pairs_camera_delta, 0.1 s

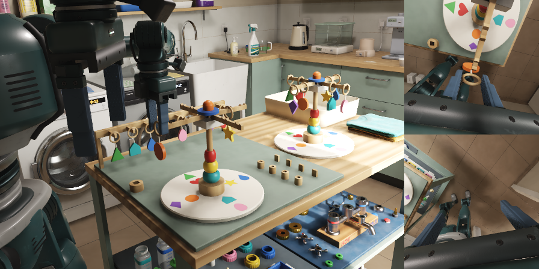R -117 -10 440, 5 94 34, -6 34 -94, 110. L -103 -19 872, 4 94 34, 60 25 -76, 37. Base. Camera 1372, -5 -94 -34

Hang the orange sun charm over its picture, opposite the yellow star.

R: position x=+0 y=+0 z=+0 | L: position x=+3 y=+0 z=+2 grip=-6 | base forward=+0 left=+0 turn_left=+0.0
